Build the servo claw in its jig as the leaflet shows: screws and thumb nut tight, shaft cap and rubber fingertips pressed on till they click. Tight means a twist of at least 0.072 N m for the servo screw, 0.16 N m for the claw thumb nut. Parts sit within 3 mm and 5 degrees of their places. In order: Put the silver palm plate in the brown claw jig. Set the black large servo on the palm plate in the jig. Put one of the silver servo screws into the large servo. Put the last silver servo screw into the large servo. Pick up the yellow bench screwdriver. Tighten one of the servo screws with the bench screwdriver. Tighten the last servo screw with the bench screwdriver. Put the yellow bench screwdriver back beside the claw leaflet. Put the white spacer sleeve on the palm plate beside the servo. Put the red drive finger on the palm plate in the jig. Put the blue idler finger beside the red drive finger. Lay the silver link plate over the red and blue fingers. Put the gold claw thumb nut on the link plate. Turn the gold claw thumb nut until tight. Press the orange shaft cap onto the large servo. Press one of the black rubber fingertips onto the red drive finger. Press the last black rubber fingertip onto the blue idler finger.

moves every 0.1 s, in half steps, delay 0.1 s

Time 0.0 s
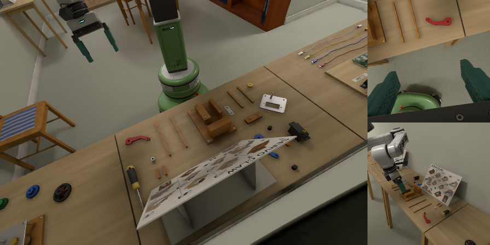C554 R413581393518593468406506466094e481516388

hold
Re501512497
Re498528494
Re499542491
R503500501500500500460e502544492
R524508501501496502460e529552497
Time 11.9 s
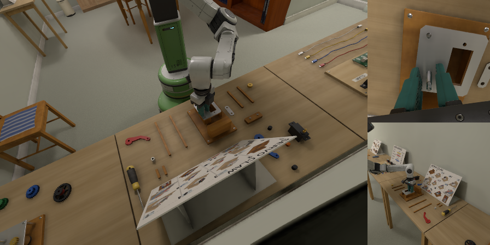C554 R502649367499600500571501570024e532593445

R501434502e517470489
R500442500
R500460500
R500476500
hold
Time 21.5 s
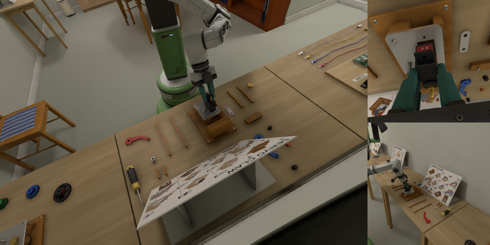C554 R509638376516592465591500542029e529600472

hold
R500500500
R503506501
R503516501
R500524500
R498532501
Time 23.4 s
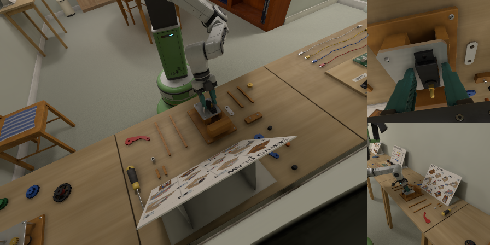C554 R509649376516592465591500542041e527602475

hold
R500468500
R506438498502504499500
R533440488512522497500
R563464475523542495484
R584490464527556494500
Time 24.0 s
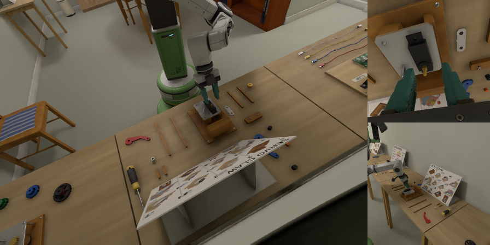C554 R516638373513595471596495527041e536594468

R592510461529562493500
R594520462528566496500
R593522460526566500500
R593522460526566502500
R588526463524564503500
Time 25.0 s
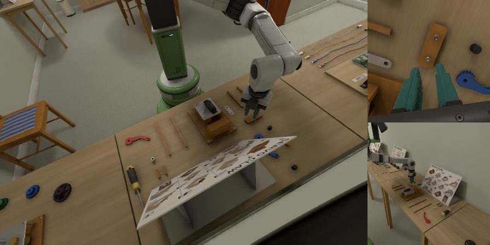C554 R551652358499600500581501442025e546576439

hold
hold
hold
R501522502
R499544503500498500500
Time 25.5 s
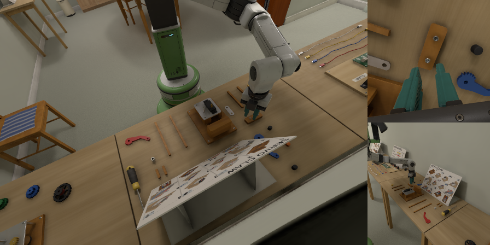C554 R551654358500600500582500442025e546577439

R498542501
R499524503
R501510502
R500504500
hold
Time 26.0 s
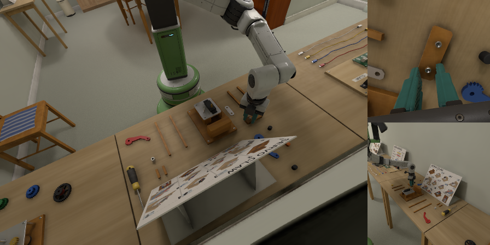C554 R551660358500600500582500443025e544580438

R500500500500500500476
hold
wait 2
R498498501
hold
hold
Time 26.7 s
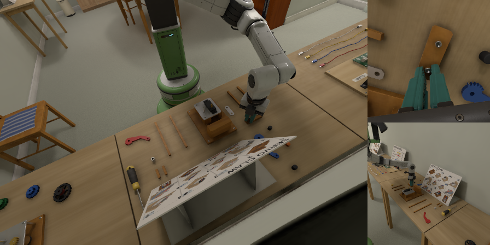C554 R551660358500600500582500443009e544580438

hold
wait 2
R500492500
R500482500
R500470500
R497460499500498500500
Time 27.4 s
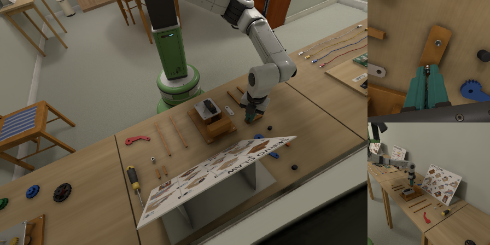C554 R551657358500600500582500443008e545579439

R488450500500490500500e513474508
R474444505500478500500
R444452510500456500500
R418464513500436500500
R405474515501424502500
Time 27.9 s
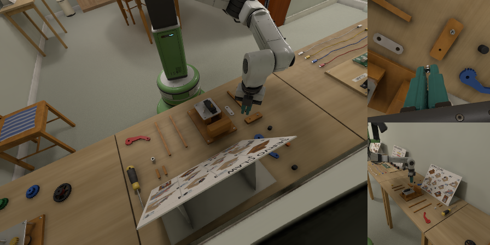C554 R540645360500600499595500470008e547576442

R405478515501422502500e489524505
R406480514501422502500
R412486515501426502500
R431506512501442502500
R455524508500462500500
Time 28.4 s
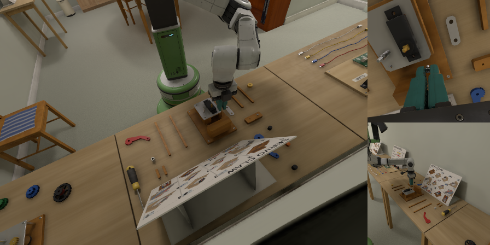C554 R517641364500600500594500534008e543585443

R476528504500480500500
R492520503
R500510500
hold
hold
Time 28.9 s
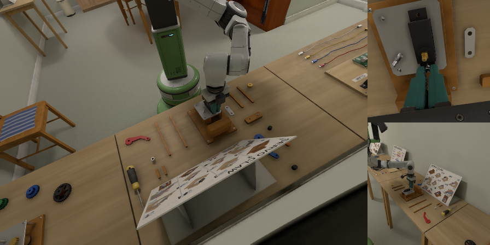C554 R514646364500600500591500543008e540589443

hold
R500506500
R500512500
R500514500
R500512500
hold
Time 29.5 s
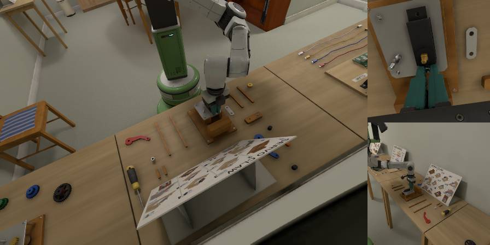C554 R514649364500600500591500542008e540590444

hold
hold
R498500501500500500514
R498500501500500500512
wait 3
R500500500
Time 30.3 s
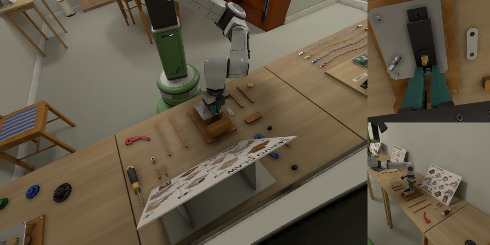C554 R514649365500600500591500542020e540590444

hold
hold
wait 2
R504472499500502500500e511480495
R514446500500510500504
R545452499500530500500
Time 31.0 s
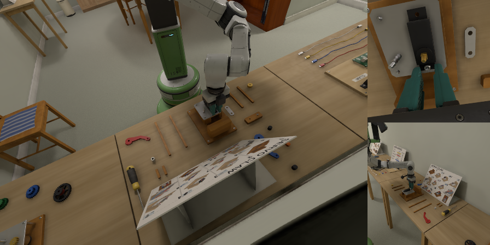C554 R515643364500600500592500540020e542586443

R577476497500550500500
R598496495500562500500
R600508496500566500500
R600514496500568500500
R599516497500566500500e513468498
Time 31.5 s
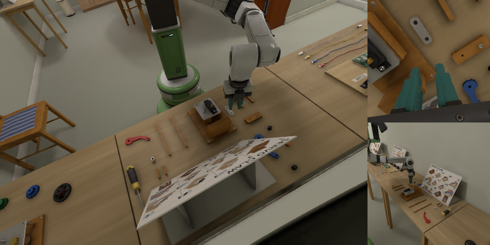C554 R539642363499600500599501487024e547577445

R598518495499564498500
R590520495499562498500
R567530496500548500500
R542538499499528498500
R519534500499514498500
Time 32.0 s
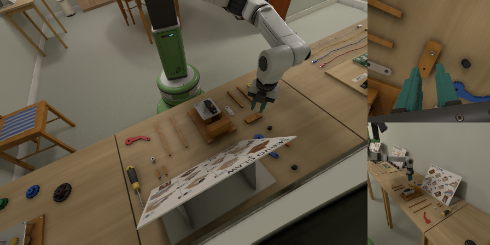C554 R559649362499600500583501444024e548574442

R504520499
R500510500
hold
hold
hold
R498522501
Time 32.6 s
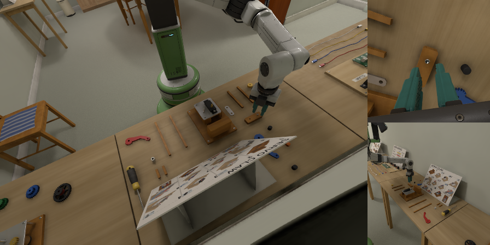C554 R560652362500600500582500442024e547575442

R496542501500498500500
R496540501
R498524501
hold
R500504500
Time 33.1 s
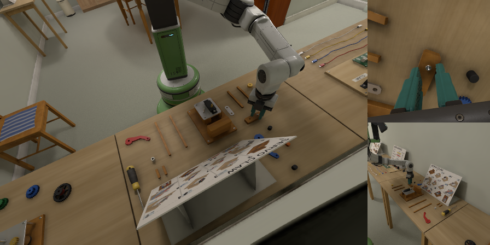C554 R559660362500600500582500443024e545579441

hold
R500500500500500500476
R500498500
hold
hold
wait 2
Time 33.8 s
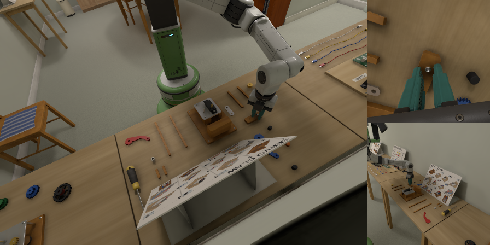C554 R560660362500600500582500443009e545579441

hold
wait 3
R500492500
R500482500e507486503
R500470500e511480505
R498460501500502500500e511478509
